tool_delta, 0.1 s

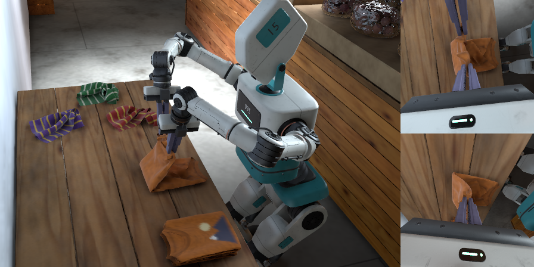R -86 905 1442, 6 94 -34, 95 6 32, 6. L -49 906 1331, -16 94 31, 95 6 32, 9. Base. Camera 1864, 3 53 85, 100 -6 0

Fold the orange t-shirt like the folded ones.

R502516509503500499498 L497516509503499501500 B500500500
